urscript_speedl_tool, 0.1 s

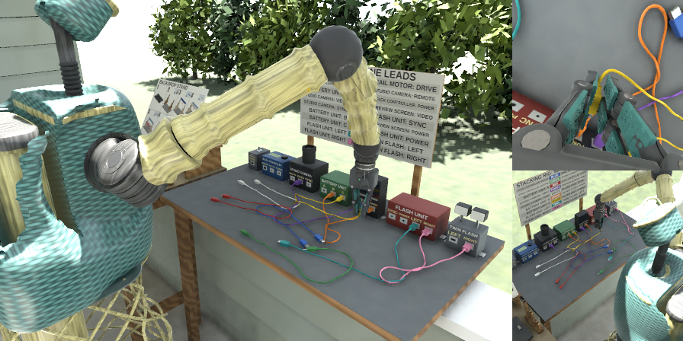R 336 652 1220, -1 100 0, -86 -1 51, 12. Base. Camera 739, -1 38 92, 100 2 0

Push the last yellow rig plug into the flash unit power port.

speedl(in_tool([-0.018, -0.260, 0.059, -0.01, 0.03, 0.68]), a=5)
rq_move(255)
set_base([0.000, 0.000, 0.00])
